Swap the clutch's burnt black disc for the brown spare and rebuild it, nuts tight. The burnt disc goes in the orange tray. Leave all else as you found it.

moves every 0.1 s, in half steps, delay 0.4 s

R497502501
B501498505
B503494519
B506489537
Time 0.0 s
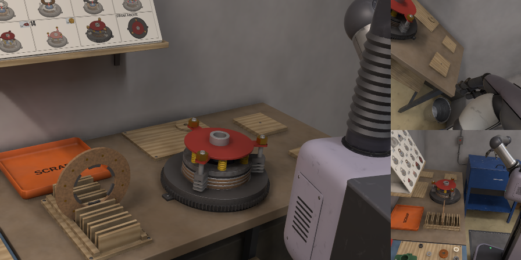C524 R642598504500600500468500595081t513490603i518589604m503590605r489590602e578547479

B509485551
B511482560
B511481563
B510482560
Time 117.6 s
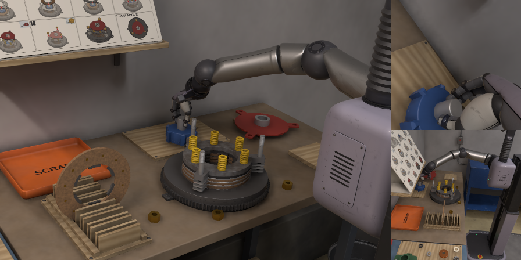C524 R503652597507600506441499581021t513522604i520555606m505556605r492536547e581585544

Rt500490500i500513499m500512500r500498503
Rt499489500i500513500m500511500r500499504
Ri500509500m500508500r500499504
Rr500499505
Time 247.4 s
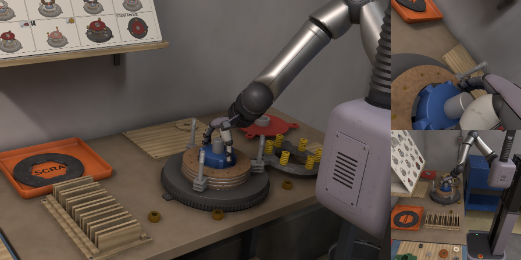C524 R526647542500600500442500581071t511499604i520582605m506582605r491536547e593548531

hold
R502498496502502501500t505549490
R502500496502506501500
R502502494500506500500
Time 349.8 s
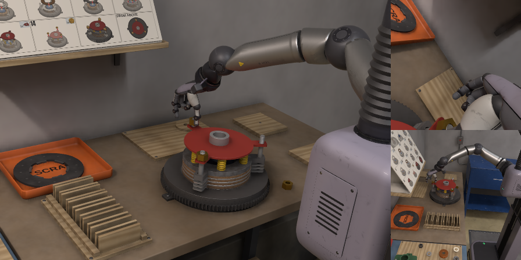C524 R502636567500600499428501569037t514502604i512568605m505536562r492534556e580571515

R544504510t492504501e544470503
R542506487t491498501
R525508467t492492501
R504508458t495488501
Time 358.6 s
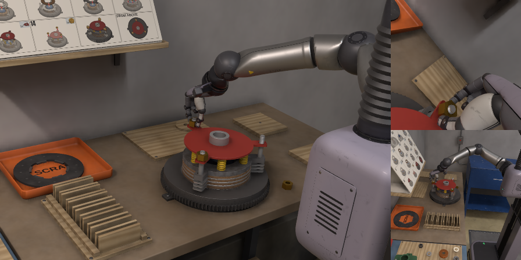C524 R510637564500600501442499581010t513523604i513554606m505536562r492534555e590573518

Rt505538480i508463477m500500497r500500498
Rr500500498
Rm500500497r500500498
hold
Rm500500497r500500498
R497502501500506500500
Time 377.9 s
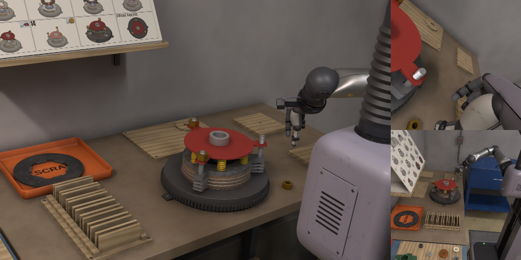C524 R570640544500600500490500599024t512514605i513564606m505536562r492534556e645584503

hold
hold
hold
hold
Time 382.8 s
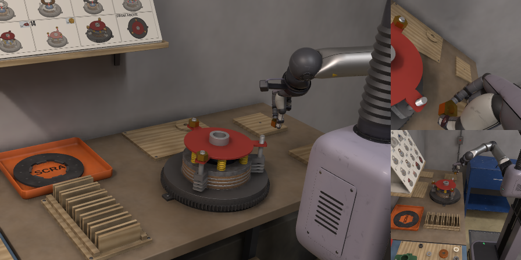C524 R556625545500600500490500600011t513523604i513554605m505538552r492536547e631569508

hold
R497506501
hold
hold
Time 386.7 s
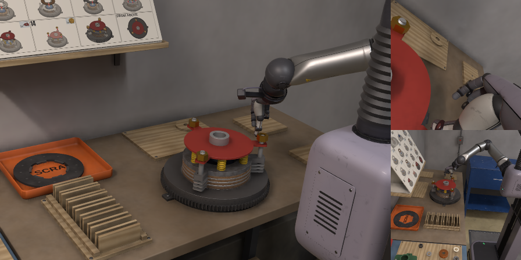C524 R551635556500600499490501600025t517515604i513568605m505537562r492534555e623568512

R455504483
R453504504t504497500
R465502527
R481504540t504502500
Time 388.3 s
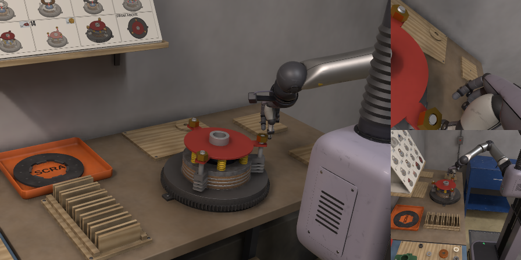C524 R554636551500600499490501599025t507515604i513568605m505537562r492534555e625569512

R502504542t506506500
R524502536t503508500
R538502518t500509500
R542504498t496508500
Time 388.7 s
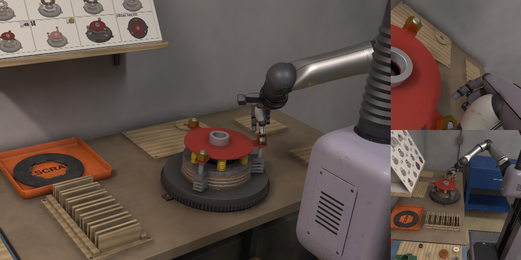C524 R548636551501600499490501599038t510502604i513568605m505537562r492534555e618567513

R534506475t492504500
R519506460t490498501
R494508456t491492501
R473506461t495488501
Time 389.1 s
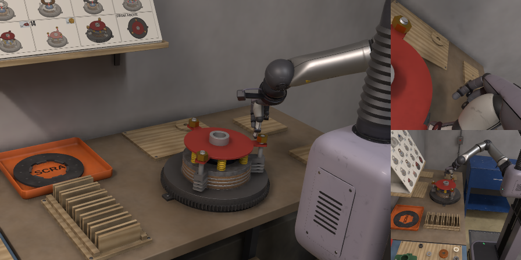C524 R552636556500600500490500600025t521515604i513568605m505537562r492534555e623568512

R455504479t500488501
R450504501t504491501
R461504525t508496501
R479504541t509501501
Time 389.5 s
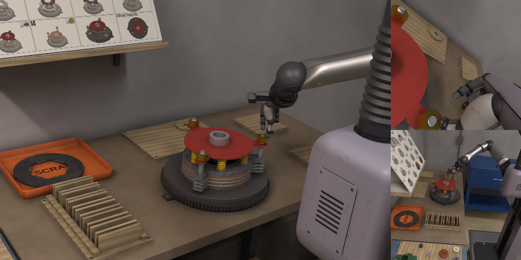C524 R554636551500600499490501600022t507518604i513568605m505537562r492534555e625569511

R504504543t507505500
R522504535t504508500
R536504517t500510500
R542504498t496509500
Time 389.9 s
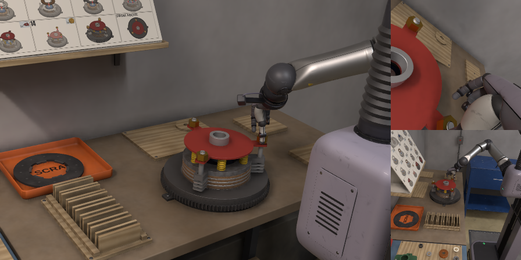C524 R548636551501600499490501599038t510502604i513568605m505537562r492534555e618567513

R536504476t492505500e556520485
R521506461t490499500e545516486
R494508456t490492500e518504494
R471506462t494488501
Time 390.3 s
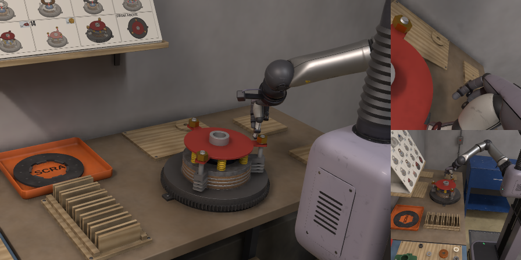C524 R551636556500600499490501600028t522512604i513568605m505537562r492534555e622568512

R455504479500498500500t499487501
R450504501t504489501
R461504525t508495501
R477504540t509501501
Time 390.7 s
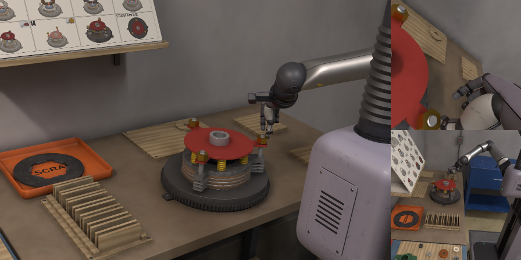C524 R554636550500600499490501600023t505517603i513568605m505537562r492534555e625569512

R502504542t508506501
R522504535t504509500
R538504518t501510500
R542504498t496509500
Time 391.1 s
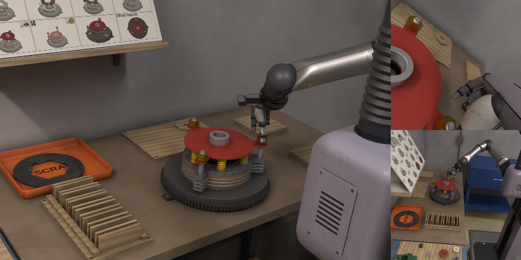C524 R548636551500600499489501599039t509501604i513568605m505537562r492534555e619567513

R536504476t492505500
R521506461t490499500
R494506456t491493501
R471508460t495489501
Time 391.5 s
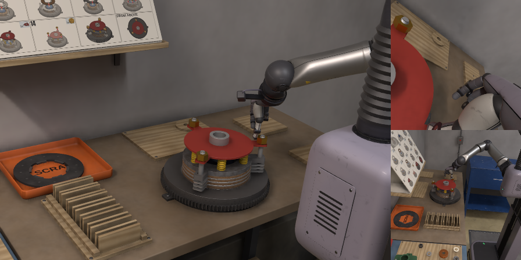C524 R551636556500600500490500599028t522512604i513568605m505537562r492534555e623569513

R455506479t500487501
R450504501t505489501
R458502522t511492501
R475502539t510500501
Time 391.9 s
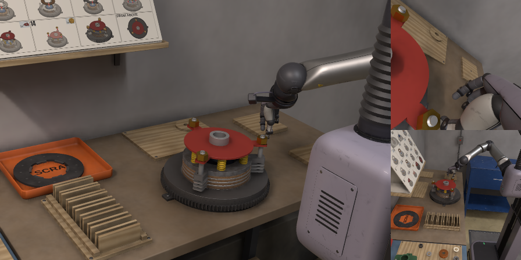C524 R554636551500600500490500599021t508519603i513568605m505537562r492534555e625569512

R504504543t508505501
R524504536t504506500
R537504515t501506500
R541504495t496505500
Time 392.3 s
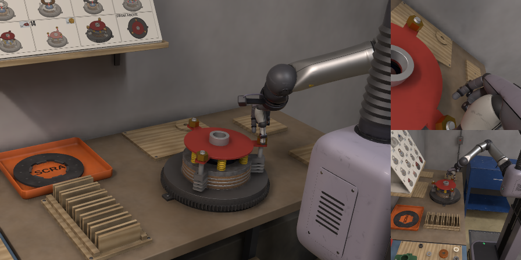C524 R547637551500600499489501599037t510503604i513568605m505537562r492534555e618567513

R534506475t491504500
R524506463t486500501
R503508458t485493501e518508494
R484512456t483485502
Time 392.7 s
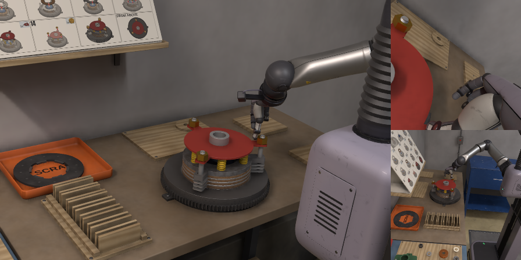C524 R550636556500600500490500599030t525511604i513568605m505537562r492534555e622568513

R482512456t483476502
R489510454t484469502
R499510461t487461503
Rt488452503
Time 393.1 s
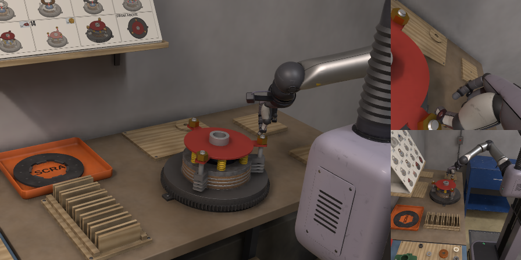C524 R553636552499600500490500600009t521531601i513568605m505537562r492534555e625569512

R504510474t491447502
Rt492443500
Rt492443498
Rt495444498
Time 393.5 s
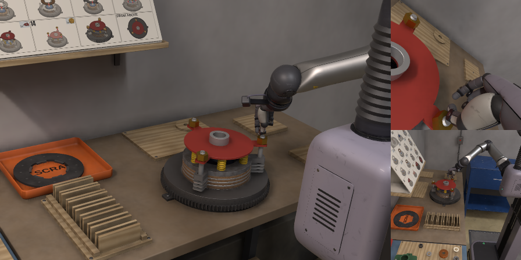C524 R551635548499600501490499599003t511537598i513568605m505537562r492534555e625568512

Rt496446498
R503524482t497447498
R493524523t499448497
R483524562t500449498
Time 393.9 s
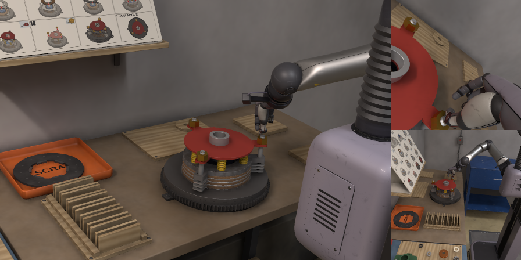C524 R551634549499600501490499599005t511535602i513568605m505537562r492534555e625568512

R483526562t502454497
R486528538t505469496
R481528503t507485497
R472524478t508496498
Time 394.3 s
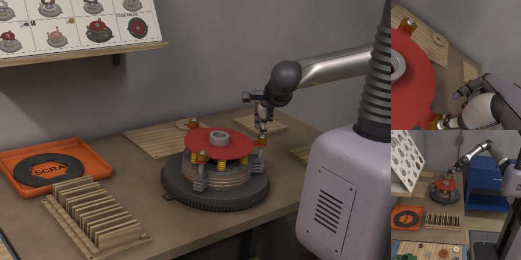C524 R550634553499600501489499599022t510518604i513568605m505537562r492534555e622568512

R471522460t510501499
R478522450t513500500
R497520451t511502500
R515508459t501508502
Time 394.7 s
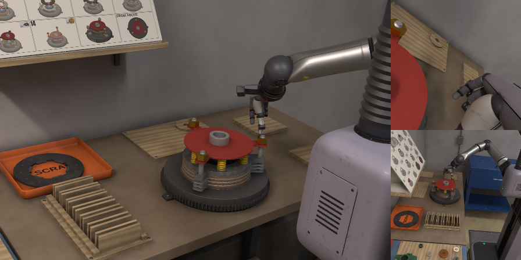C524 R547635557500600498489502599041t506499602i513568605m505537562r492534555e618567514

R529502467t496511503
R536500476t495510502
R526502485
R513504490
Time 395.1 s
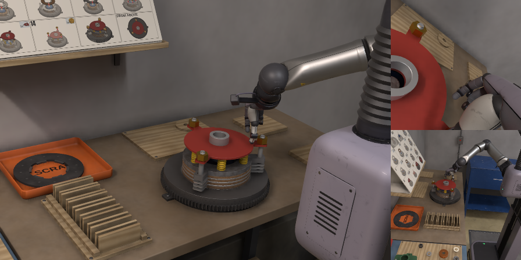C524 R546637549500600499489501599040t518500602i513568605m505537562r492534555e618567513

R502504494
hold
hold
hold
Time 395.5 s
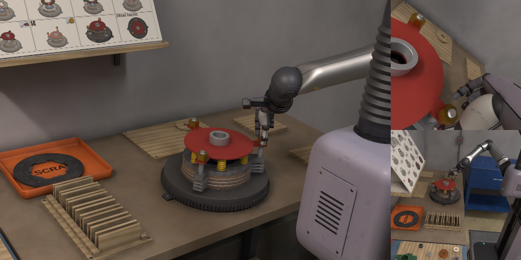C524 R552637546500600500489500599030t513510604i513568605m505537562r492534555e624568512

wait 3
R498504499501486498500
R498504499501472498500
R498504499501458498500
R497504501500452500500e552532485
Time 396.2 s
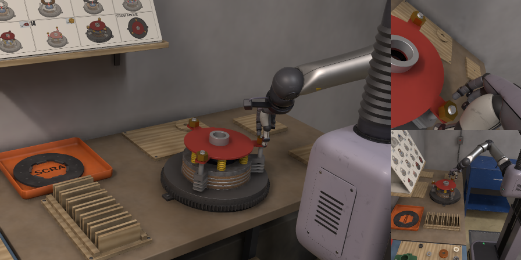C524 R552637545500600499489501599030t513510604i513568605m505537562r492534555e624568512

R497504501500462500500
hold
hold
Rt500503500i500496500
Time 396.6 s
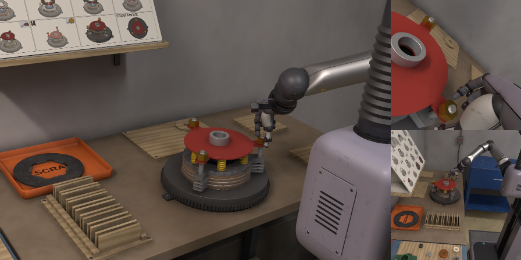C524 R552637545501600500469500595030t513510604i513568605m505537562r492534555e629571510

Rt500504500i500495500
Rt500504500i500495500
Rt500504501i500495500
Rt500504501i500495500
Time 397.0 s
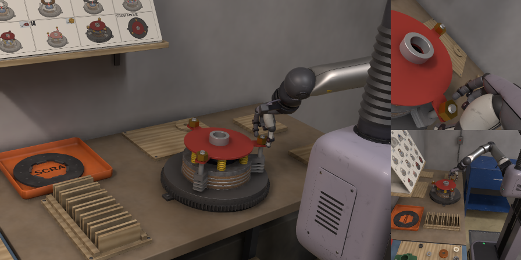C524 R552637545501600500460500592029t513511604i513567605m505537562r492534555e632573510

Rt500504500i500495500
Rt500505500i500494500
Rt500506500i500494500
Ri500494500
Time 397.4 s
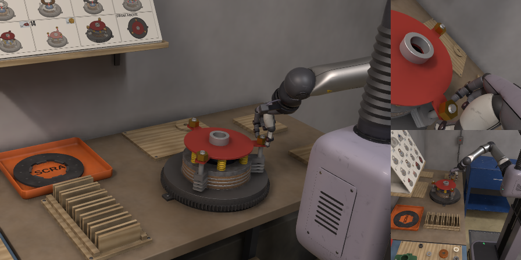C524 R552637545500600500460500592021t513516605i513561606m505537562r492534555e632573510

Rt500505500i500499500
Rt499502499i500496499
Rt501516495i503481494m500500499r500500499
Rt503530487i506468484m500500497r500500497
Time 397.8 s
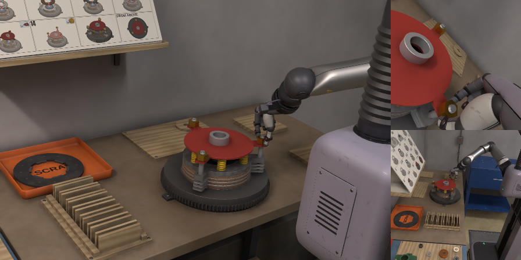C524 R552637545500600500460500592013t513521605i513556606m505537562r492534555e632573510

Rt505538479i509461475
Ri508462476m500500497r500500497
Rt505538479i508462476m500500497
Rr500500498
Rt505537480m500500497r500500498
hold
Rm500500498r500500498
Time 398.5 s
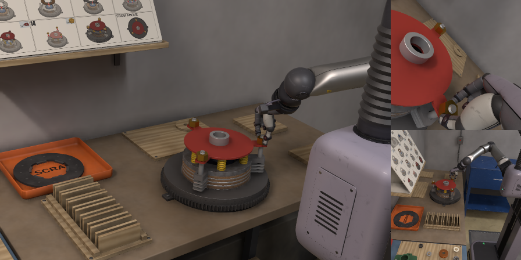C524 R552637545501600500460500592009t513524604i513554605m505537558r492534552e632573510

R496502500500506500500m500500498r500501498
R496502500498542499500
R496502500498580499500
R496502500500610500500
R497502501500620500500m500501499r500501499
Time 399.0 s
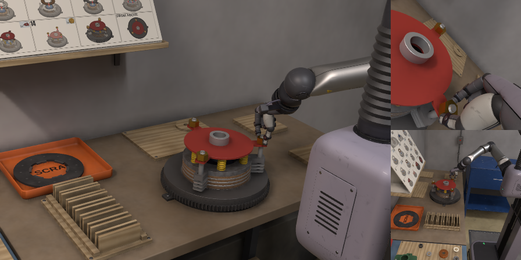C524 R552637545500600500460500592009t513524604i513554605m506537555r492534549e631573510

R498502499500622500500t512537480
R501502498501616498500
R502502496501584498500t518537480i506463477r499501500e438496509
hold
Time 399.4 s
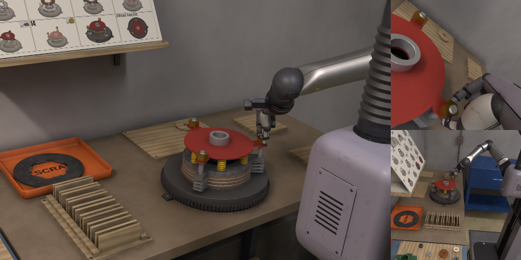C524 R552637545500600499506501600008t506525603i514554605m506537553r492535548e617566513

Rt522536480
Rt524537479
hold
Rt520530487i503469483
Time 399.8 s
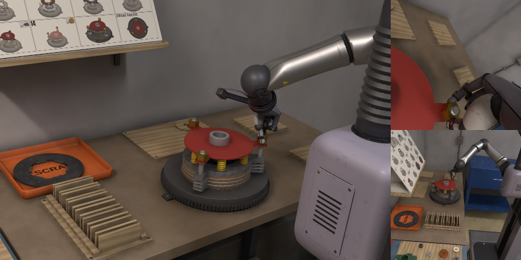C524 R551637546500600500563500577006t500527602i516552605m506538553r491536547e604564515

Rt508510498i500489496
Rt500499500i500501500
Rt500498500i500502500
R500502496t500497500i500502500
Rt500495500i500502500
Rt505487501i498510499m500499504r500499503
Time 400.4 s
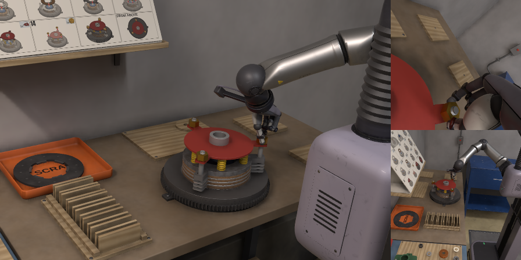C524 R551637546500600500564499577007t500526602i517553605m506538553r491536547e604564515

Rt509488502i498513499m500498506r500499504
Rt509492502i495511499m500498506r500499504
Rt507497501i497502500m500500505r501499504
Ri498497500m500500504r501499504
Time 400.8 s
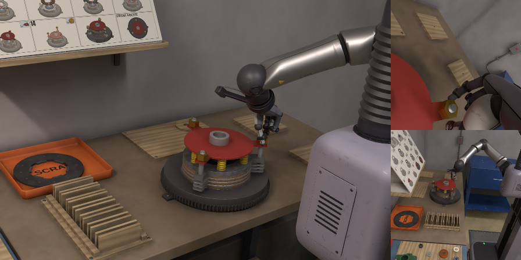C524 R552637545501600500565500576017t501520603i517560606m506538554r491536548e604564515

Rt503500500
hold
Rr500500501
hold
